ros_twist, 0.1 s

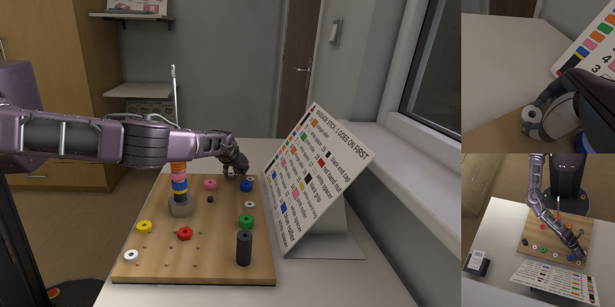R 601 130 41, -17 35 -92, 91 42 0, 14, tips 13 20 104, 13 57 105, 5 36 60, -8 34 53, -17 33 49. Base. Camera 450 -653 472, 17 90 -41, 98 -17 2

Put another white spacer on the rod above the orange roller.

twist: {linear: {x: -0.036, y: -0.052, z: 0.207}, angular: {x: 0.08, y: 0.06, z: 0.00}}
gripper: {position: 0.000}
thumb: {thumb_x: 0.000, thumb_y: 0.000, thumb_z: 0.000}
index: {index_x: -0.002, index_y: 0.014, index_z: -0.001}
middle: {middle_x: 0.000, middle_y: 0.000, middle_z: -0.009}
ring: {ring_x: 0.000, ring_y: 0.000, ring_z: -0.012}
little: {little_x: 0.000, little_y: 0.000, little_z: 0.000}
cmd_vel: {linear: {x: 0.000, y: 0.000}, angular: {z: 0.00}}
